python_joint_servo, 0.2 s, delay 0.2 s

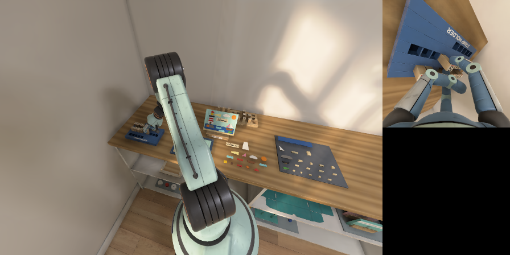R joints 53 46 99 67 39 -114, 437 -387 62, 55 14 -83, 83 4 55, 26, tips 0 28 102, 16 7 150, -15 9 150. Torso joints 314. Base. Head -73 46. Camera -8 133 728, 20 -67 -72, -96 -28 0
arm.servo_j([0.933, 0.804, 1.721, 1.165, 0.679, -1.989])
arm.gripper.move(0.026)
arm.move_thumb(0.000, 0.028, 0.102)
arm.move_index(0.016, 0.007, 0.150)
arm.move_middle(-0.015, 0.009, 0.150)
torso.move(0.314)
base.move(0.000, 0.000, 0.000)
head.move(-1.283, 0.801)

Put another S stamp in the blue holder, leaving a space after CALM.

arm.servo_j([0.931, 0.825, 1.720, 1.190, 0.669, -2.018])
arm.gripper.move(0.012)
arm.move_index(0.011, 0.006, 0.149)
arm.move_middle(-0.011, 0.008, 0.149)
head.move(-1.281, 0.800)
